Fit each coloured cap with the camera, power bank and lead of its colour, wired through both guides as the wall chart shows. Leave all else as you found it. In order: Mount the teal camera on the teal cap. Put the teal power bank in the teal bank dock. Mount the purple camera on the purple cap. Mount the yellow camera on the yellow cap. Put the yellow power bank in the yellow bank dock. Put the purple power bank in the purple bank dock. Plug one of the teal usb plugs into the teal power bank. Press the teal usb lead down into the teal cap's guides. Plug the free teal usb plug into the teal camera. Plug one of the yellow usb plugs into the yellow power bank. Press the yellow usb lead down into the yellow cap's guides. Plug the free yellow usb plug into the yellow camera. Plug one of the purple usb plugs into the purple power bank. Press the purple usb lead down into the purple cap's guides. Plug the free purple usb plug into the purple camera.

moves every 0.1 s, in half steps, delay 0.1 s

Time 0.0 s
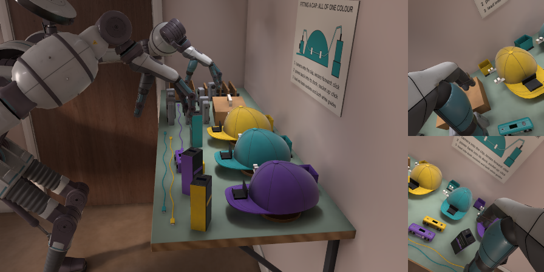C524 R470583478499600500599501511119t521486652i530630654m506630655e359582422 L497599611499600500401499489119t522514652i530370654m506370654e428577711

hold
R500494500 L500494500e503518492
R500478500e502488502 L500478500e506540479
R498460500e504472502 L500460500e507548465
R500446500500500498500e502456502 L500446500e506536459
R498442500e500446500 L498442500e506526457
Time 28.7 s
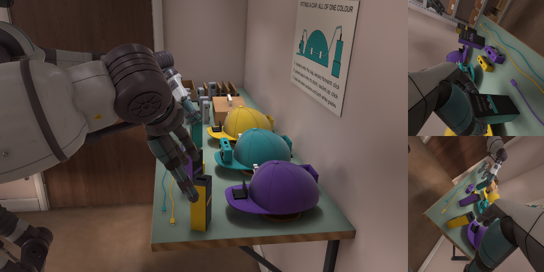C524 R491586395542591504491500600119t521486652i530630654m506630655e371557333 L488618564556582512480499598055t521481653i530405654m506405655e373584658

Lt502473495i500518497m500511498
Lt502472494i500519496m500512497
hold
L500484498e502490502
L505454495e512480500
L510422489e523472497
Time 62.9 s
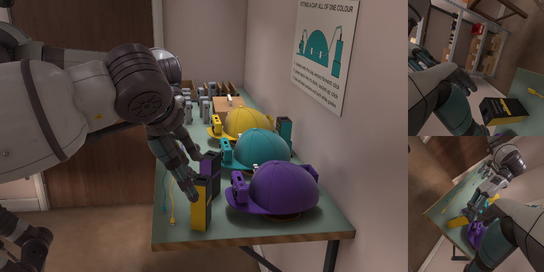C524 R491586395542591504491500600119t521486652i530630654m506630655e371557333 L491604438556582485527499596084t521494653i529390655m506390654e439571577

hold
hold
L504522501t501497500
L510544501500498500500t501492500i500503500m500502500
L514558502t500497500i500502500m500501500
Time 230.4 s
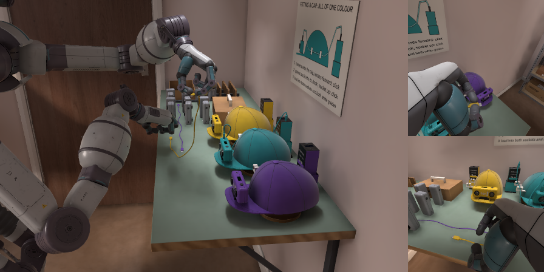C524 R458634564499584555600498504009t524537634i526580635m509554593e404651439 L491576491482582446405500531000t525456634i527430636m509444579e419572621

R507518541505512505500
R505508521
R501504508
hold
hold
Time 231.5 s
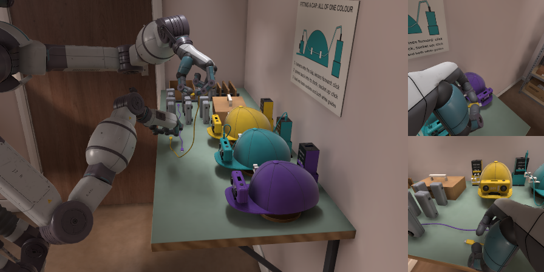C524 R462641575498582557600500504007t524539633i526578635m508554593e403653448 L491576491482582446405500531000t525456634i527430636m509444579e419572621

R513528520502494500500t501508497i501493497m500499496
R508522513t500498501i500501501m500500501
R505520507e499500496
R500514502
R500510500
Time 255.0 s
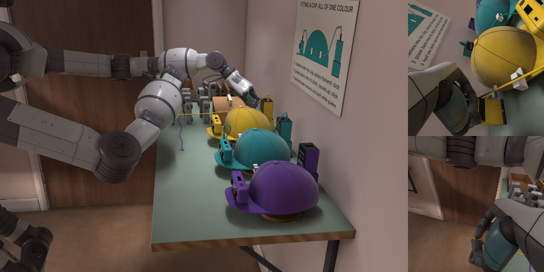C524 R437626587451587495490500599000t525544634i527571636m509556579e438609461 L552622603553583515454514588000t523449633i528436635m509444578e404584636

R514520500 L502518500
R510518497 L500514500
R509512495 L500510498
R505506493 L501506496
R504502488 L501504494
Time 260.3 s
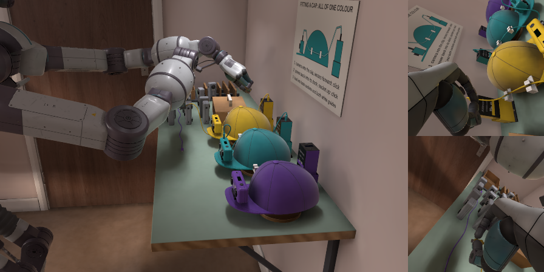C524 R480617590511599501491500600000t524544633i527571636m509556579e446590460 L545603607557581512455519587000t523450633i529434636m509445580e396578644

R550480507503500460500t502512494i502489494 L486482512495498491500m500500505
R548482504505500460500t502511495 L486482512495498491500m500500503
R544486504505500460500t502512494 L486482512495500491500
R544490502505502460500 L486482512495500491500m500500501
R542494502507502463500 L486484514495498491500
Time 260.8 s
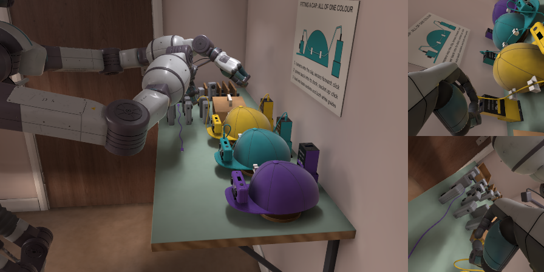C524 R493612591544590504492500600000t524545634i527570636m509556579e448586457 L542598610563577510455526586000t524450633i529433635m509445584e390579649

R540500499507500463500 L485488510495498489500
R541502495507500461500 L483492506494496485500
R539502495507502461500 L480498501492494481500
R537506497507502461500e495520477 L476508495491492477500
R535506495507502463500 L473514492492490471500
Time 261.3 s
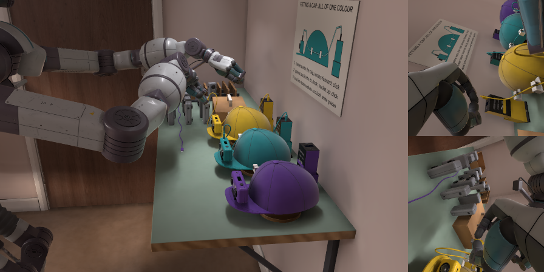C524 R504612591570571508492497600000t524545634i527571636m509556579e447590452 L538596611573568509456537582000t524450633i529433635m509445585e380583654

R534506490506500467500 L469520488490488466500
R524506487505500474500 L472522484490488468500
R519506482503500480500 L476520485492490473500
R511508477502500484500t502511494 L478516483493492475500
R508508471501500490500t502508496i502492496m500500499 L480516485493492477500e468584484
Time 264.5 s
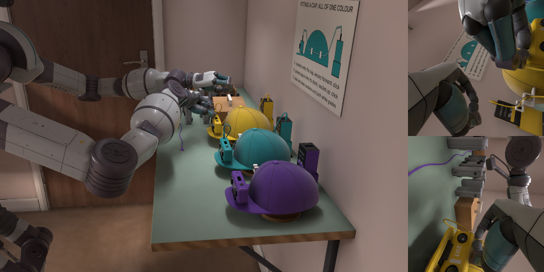C524 R511620579585551513491490599000t524544634i527570636m509556579e441605437 L528602606592537515464562570000t523450632i529434635m509445585e363612651

Rt501507497
Rt501506497
Rt501507497
Rt501505498i501495498
Rt500501499i500499499
Rt500499500i500501500
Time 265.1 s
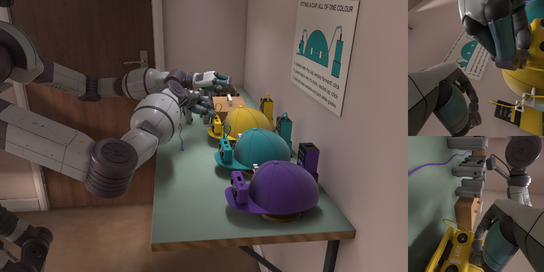C524 R511620579585551513491490599000t524544633i527570636m509556579e441605437 L528602606592537515464562570000t523450632i529434635m509445585e363612651

hold
Rt500498500i500501500
Ri500502500
Rt500495500i499504500
Rt500495500
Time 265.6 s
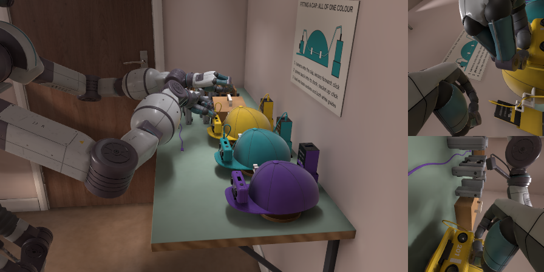C524 R511620579585551513491490599001t524543633i527572636m509556579e441605437 L528602606592537515464562570000t523450632i529434635m509445585e363612651

hold
Rt501497501
R500498500502498500500
R502484500506486499500
R506472499512476500500
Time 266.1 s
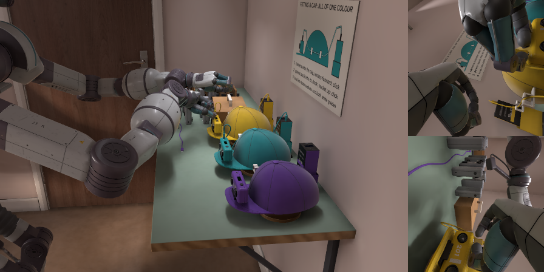C524 R511620579585551514490489599008t524538634i526575636m509556579e441604436 L528602606592537515464562570000t523450632i529434635m509445585e363612651

R515470496516468500500t500501500i500501500m500499503 Lt501498500
R517482496516470502500t500503500m500499508
R515490496510480501500m500498509
Rm500499509
Rt499501499i500500499m500500506
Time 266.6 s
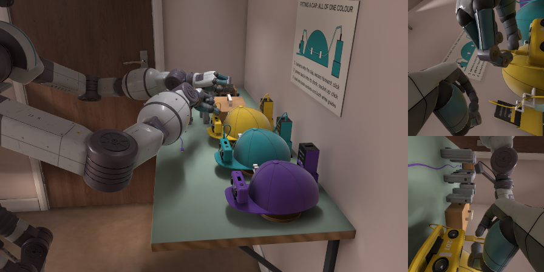C524 R514615579579549536470479593005t525540634i526576636m509554587e444593428 L528602606592537515464561570000t523450633i529434635m509445585e363612651

Rm500501504
hold
Rm500500502
Rm500500501
hold
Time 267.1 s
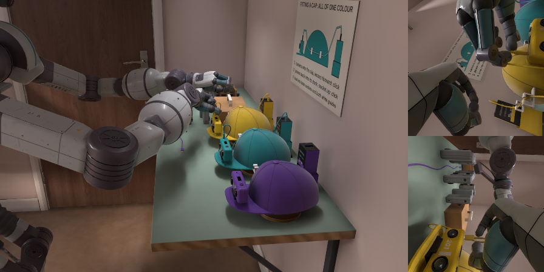C524 R514615579579549537470479593004t524540633i526576635m509554593e444593428 L528602606592537515464562570000t524450633i529434635m509445585e363612651

hold
hold
hold
hold
hold
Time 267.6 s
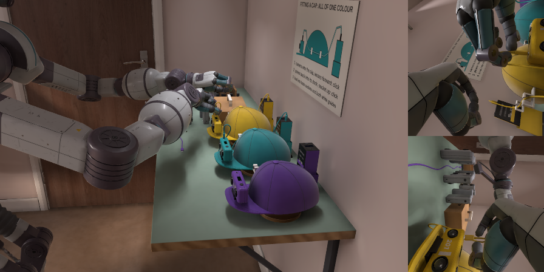C524 R514615579579549537470479593004t524540633i526576635m509554593e444593428 L528602606592537515464562570000t524450633i529434635m509445585e363612651

hold
Lt500499499
hold
R500498500
Rt500502500i500498500
Rt500504500i500495500
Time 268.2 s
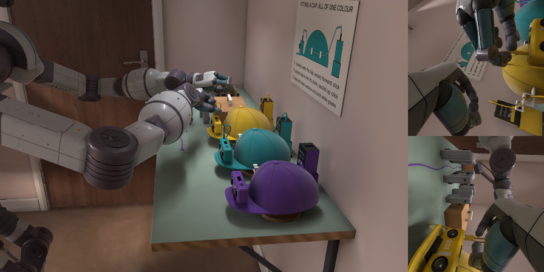C524 R514615579579549537470479593004t524541633i526576635m509554593e444593428 L528602606592537515464562570000t523450633i529434635m509445585e363612651

Rt500504500
Rt500504500i500495500
Rt500503500i500495500
Rt500503500
Rt500503500i500495500
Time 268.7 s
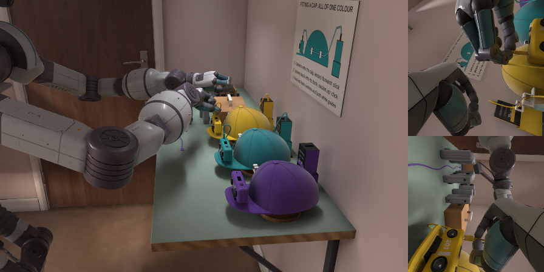C524 R514615579579549537470479593000t524546633i527569635m509554593e444593428 L528602606592537515464562570000t523450633i529434635m509445585e363612651

Rt500504500i500495500
Rt500504500i501495499
Rt500500499i501495499
Rt500503498i501496498
Rt501506497i501494497m500500496
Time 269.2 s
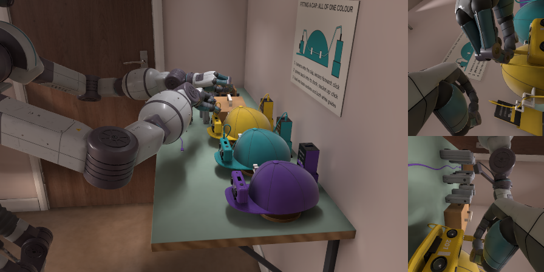C524 R513614579579549537470479593000t524546634i528565636m509554593e444593428 L528602606592537515464562570000t523450633i529434635m509445585e363612651

R500502502500504500500t501506497i501496497
R500506502500518500500t500505498m500500496
R498508502500532500500m500500496
R500508502500540500500t500505498i500495498m500500496
R502506500500542498500t501506497i501494497m500500496
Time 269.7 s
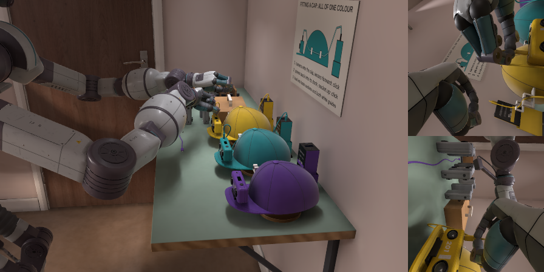C524 R513615579584549523486479597000t524548633i528566635m509554586e440607435 L528602606592537515464561570000t523450633i529434635m509445585e363612651

R502506500500544498500i501493497m500500496
R502506500500544498500t501507497i501493496m500500496e471560569
R502506500500544498500t502508497i502492496m500500496
R502506500500542498500m500500497
R502508502500542500500t502507497m500501497
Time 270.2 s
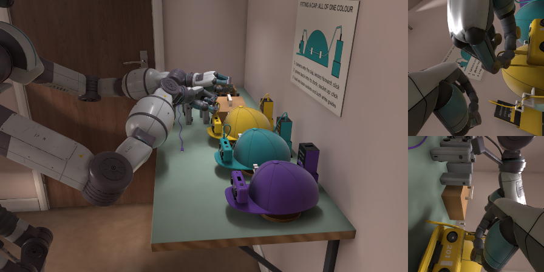C524 R514615578587549493520479596000t524550633i529565635m509555580e433621451 L528602606592537515464562570000t523450633i529434635m509445585e363612651

R502508500500542500500i500492496
R502510500498544500500e484508575
R500510500498538498500e496488558
R500512500498524498500e508480529
R502516498e510484503
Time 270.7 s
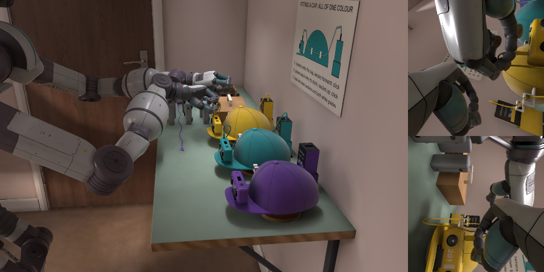C524 R513615577581549467548478585000t523550632i528565635m509555578e431620466 L528602606592537515464562570000t523450633i529434635m509445585e363612651

R504520497e505494495
R504520497
Li500502500
hold
R506520499
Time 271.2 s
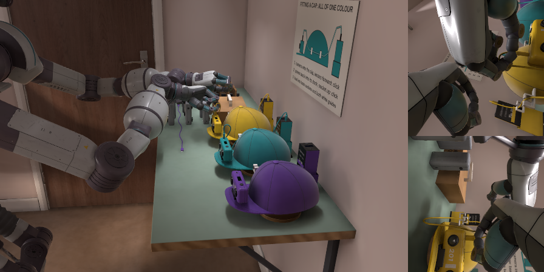C524 R513616577581549466549478585000t523550632i528565635m509555578e432619465 L528602606592537515464562570000t523450633i528434635m509445585e363612651

Lt501498499
Li500501499
R504514499
R502508500500500500500
R502502500t502504498i501495497m500500502
R500500500t502497500i500504499m500499507
R500500500t501490501i499511500m500498510
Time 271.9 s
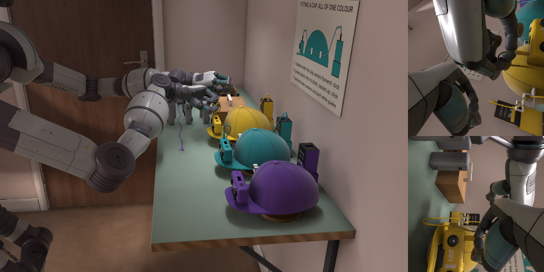C524 R513615577580549466549478584000t523550632i528565635m509555581e432620465 L528602606592537515464562570000t523450633i528434635m509445585e363612651

R500500500t501488502i498513501m500499507
Rt500489501i498511500m500501508
Rt500495500i499505500m500501506
Rt500499500i500501500
R496498501
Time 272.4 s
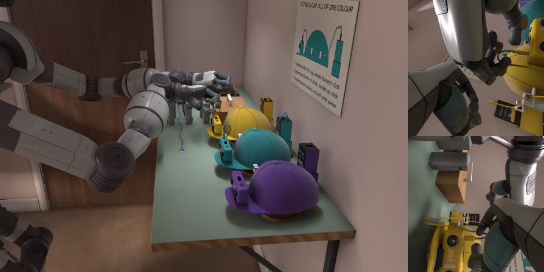C524 R513615577581549466549478585009t524537633i526579635m509555593e432619465 L528602606592537515464562570000t523450633i528434635m509445585e363612651

R481490510
R464482515
R450474515e509484509 Lt501499499
R443474506e521468495
R443470490e521472481
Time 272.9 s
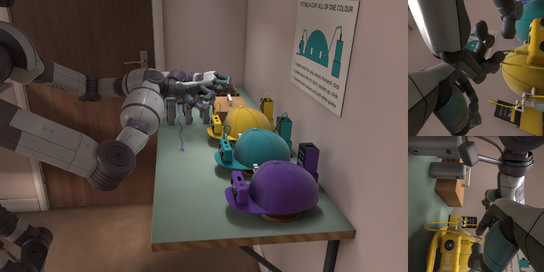C524 R504610580581548467548478585008t524538633i526578635m509555593e433617466 L528602606592537515464562570000t524451632i528434635m509445585e363612651

R448474467499498504500t500499500i500501500
R459476442499494508500
R470478421499492508500
R485482401499492510500e507504404
R493486388498490512500e505498388
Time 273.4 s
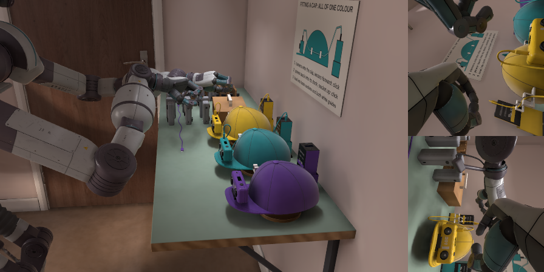C524 R494605565580552471545480587009t524537633i526579635m509555593e435617451 L528602606592537514464562570000t524451632i528434635m509445585e363612651

R500484381496490514500e500494379
R500486379498490514500e494492378
R502486379498490512500e490488376
R500488379498488512500
R500486379498488514500
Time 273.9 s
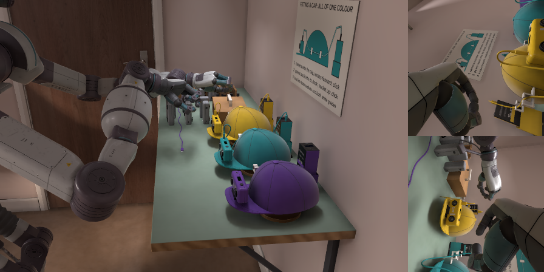C524 R493602536577559478537486592009t524537633i526579635m509555593e433615421 L528602606592537514464562570000t524451632i528434635m509445585e363612651

R500486379498490514500
R502486379498490514500
R502486379496488512500e460462374
R500486379498488512500e454456375
R500486379498488514500
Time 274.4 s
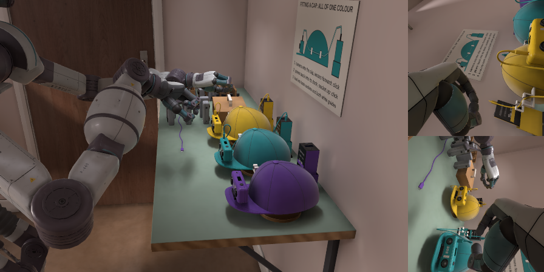C524 R493598507573567484529491595009t524537633i526579635m509555593e424607390 L528602606592537514464562570000t524451632i528434635m509445585e363611651

R500488379498488514500
R502484379498490514500
R502486381498490514500
R502484381498488514500
R502486379498488512500
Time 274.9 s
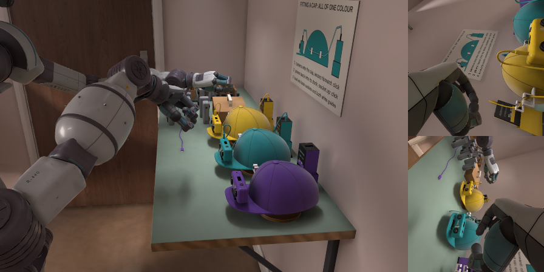C524 R492595478566574490520495598009t524537633i526579635m509555593e408596364 L528602606592537514464562570000t524451632i528434635m509445585e363611651

R502486379498488512500
R502488379498488514500
R502486381498488514500
R502486381498490514500
R502486381498490512500e434454449
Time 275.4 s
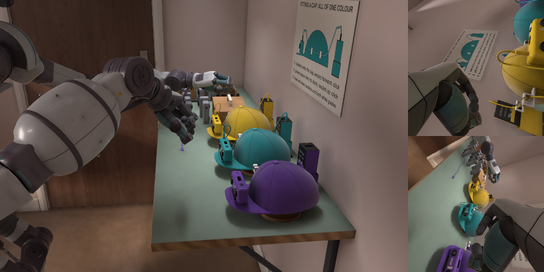C524 R491592449559581496510498600009t524537633i526579635m509555593e390584346 L528602606592537514464562570000t524451632i528434635m509445585e363611651

R502488381498490512500e441456458
R502486381498488514500e448460465
R500488383498488514500
R502486383498488514500
R502488383496490514500
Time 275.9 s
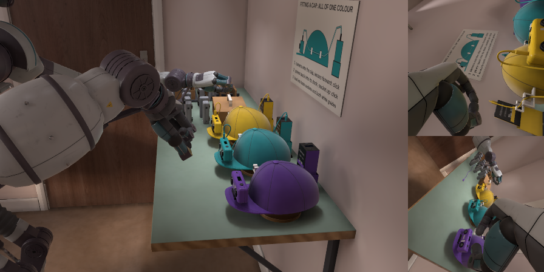C524 R491589420551586502499499600009t524537633i526579635m509555593e377575337 L528602606592537515464562570000t524451632i528434635m509445585e363611651

R503488389496490512500
R501492401497490510500
R501494419497492510500
R502496442497496508500
R501498462497498506500 L495500495496498503500i500500499m500500501
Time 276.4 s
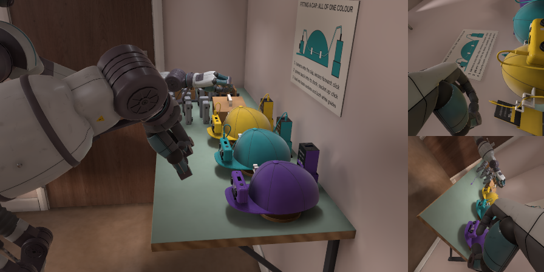C524 R490586397544590504491499600009t524537633i526579635m509555593e374572336 L528602606592537515464562570000t524451632i528434635m509445585e363612651

L475498478486496512500t500504500i499495500m500500503
R501500494 L455494462479494523500t500511501i499488501m500500506
L446492454474494529500t500514501i498486501m500500507
L445492456472492529500
L445494456472492529500t500505500
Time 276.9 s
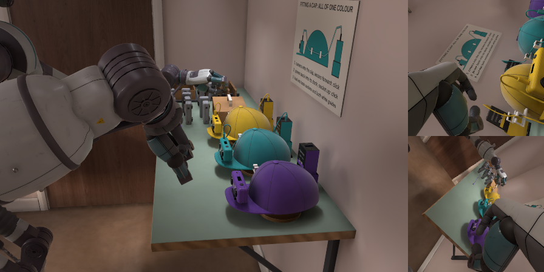C524 R490586395543590504491500600009t524537633i526579635m509555593e374572336 L518602597583556510449565557010t524463633i526420636m509445592e360625643

L446496454472492529500i500499500
L446494454474494529500
L448496455474494531500
L448494455472494531500i500501500
L450500455472492531500t501499500
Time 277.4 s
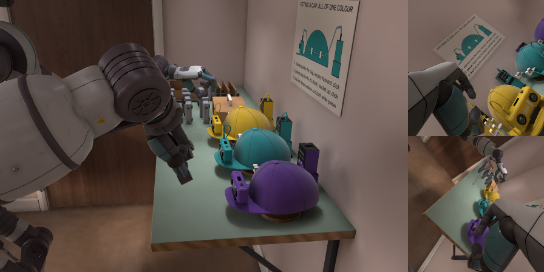C524 R490586395542590504491500600009t524537633i526579635m509555593e374572336 L503601586565576499430561538012t524464633i526419636m509445593e360631637

L451506459474492529500
L455516462474494529500
L458528466472494531500
L462538469472494531500
L466548471472494531500
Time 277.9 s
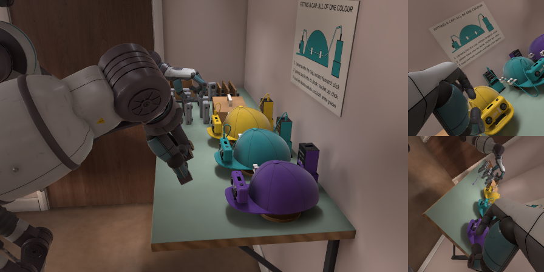C524 R490586395542590504491500600009t524537633i526579635m509555593e374572336 L491607576545588483414548520010t524463633i526420636m509445593e360635634

L467554471474494531500
L469556474474494531500
L469558474474494529500
L469558474472494529500
L471552478476494527500
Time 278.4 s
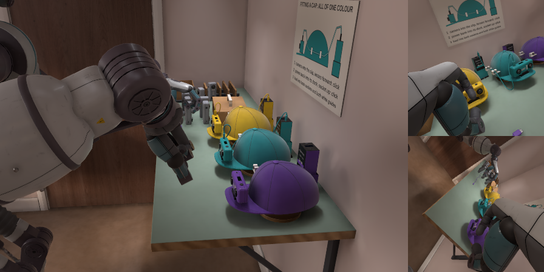C524 R490586395542590504491500600009t524537633i526579635m509555593e374572336 L482621568524590464404527506010t524463633i526420636m509445593e356642629

L482530487486496516500
hold
L500500498
hold
hold
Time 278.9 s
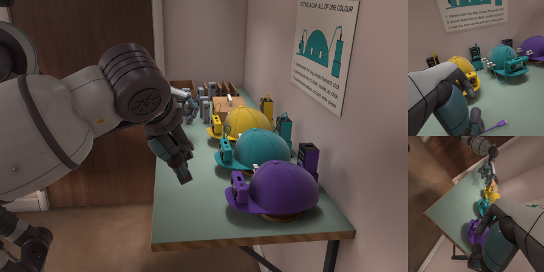C524 R490586395542590503491500600009t524537633i526579635m509555593e374572336 L479625566518589458402521503010t524463633i526420636m509445593e355643628

L491516493493498509500
L480538483481496520500
L473552478476494525500
L474548480479494523500
L480536485483496518500
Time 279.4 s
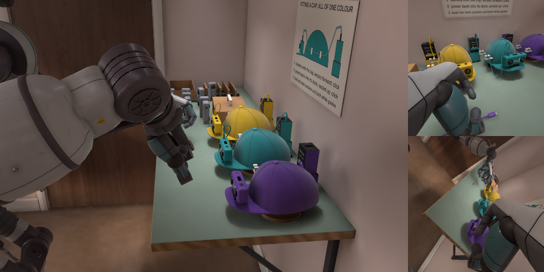C524 R490586395542590504491500600009t524537633i526579635m509555593e374572336 L474633562507585447400506497010t524463633i526420636m509445593e352647625

L485526488488498513500
L491514493493498507500
L496506497
hold
hold
L510512485t500499500i500502499
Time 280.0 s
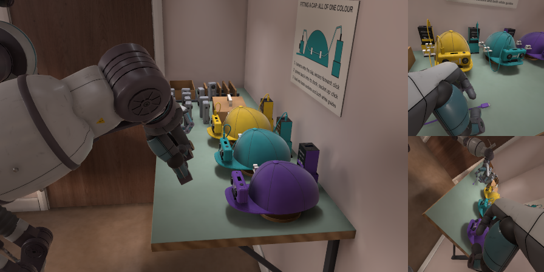C524 R490586395542590503491500600009t524537633i526579635m509555593e374572336 L472636560503582442400500496010t524463633i526420636m509445593e350649623

L518524470500498500500
L521534460500496500500t500496499i500505498m500500497
L519532462t500499500i500501500m499500500
L514530470500498500500t500498499i500503499m500500499
L511528477500498500500t500501501i500498501m500500502
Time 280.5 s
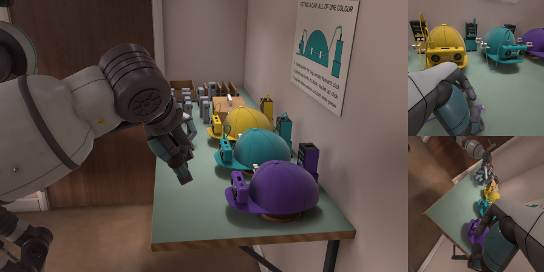C524 R490586395542590503491500600009t524537633i526579635m509555593e374572336 L476643552504582442400500494006t525461633i526423634m508445592e352652617

L506526489
L503522494
L502514498
L502508498
L500504500
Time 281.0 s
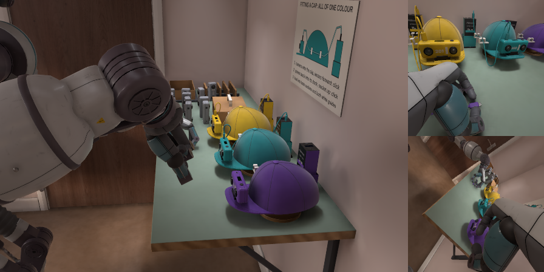C524 R490586395542590503491500600009t524537633i526579635m509555593e374572336 L477648551504582442400500493008t525462633i527422635m509445593e352654615

hold
Lt499500500
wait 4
Lt499497500i500503500
Lt499496500i500505500
hold
Lt499497500i500505500
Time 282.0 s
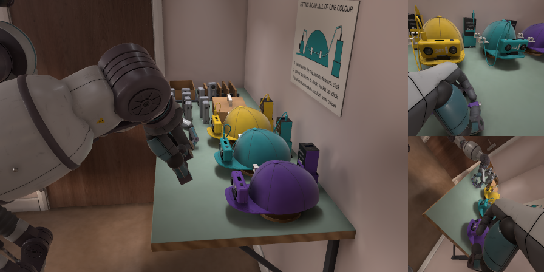C524 R490586395542590503491500600009t524537633i526579635m509555593e374572336 L477648551504582443400500493003t525458633i527425635m509445593e351654615

Li501505500
Lt500498500i501505500
Lt500497500i501505500
Lt500499500i500501499m500500499
Lt500498499i500503498m500500497
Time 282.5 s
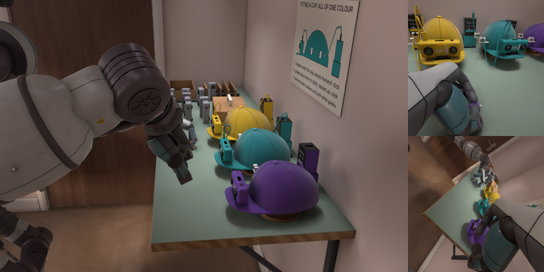C524 R490586395542590504491500600009t524537633i526579635m509555593e374572336 L477648551504582443400500493000t525457633i528430636m509445593e351654615

Lt500495498i501505497m500501496
Li501506497m500500496
Lt500494498m500500496
Lt500493497i501507497m500500496
Lm500500496
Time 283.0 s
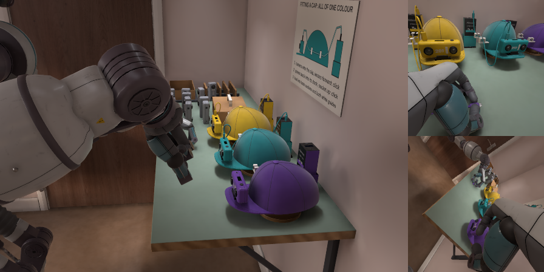C524 R490586395542590503491500600009t524537633i526579635m509555593e374572336 L477648551504582443400500493000t525457633i527430636m509445587e351654615

Lt500492497i501508496m500500496
L500500500
L500498500t501491496i502509495m500500498
L502496498
L502492498i502508496m500499497
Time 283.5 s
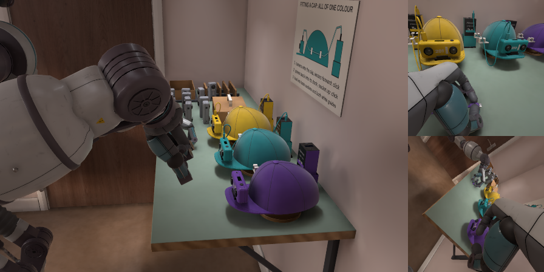C524 R490586395542590503491500600009t524537633i526579635m509555593e374572336 L477648551504582443400500493000t524456633i527430636m509445583e352654615

L501488496t501495498i501506497
L499482492502502500500m500499497
L500476486
L501472480500502500500
L499472474
